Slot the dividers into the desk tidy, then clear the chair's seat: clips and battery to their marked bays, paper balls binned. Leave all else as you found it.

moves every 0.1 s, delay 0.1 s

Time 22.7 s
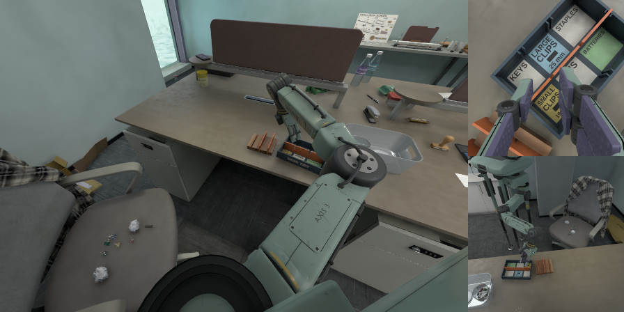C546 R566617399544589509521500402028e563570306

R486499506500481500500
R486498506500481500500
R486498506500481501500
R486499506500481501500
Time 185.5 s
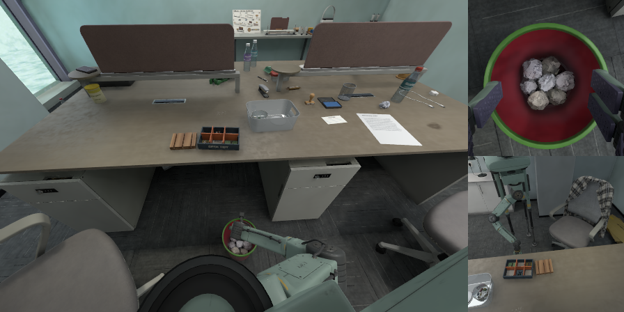C546 R510745343506593537599500483090e562631278

done
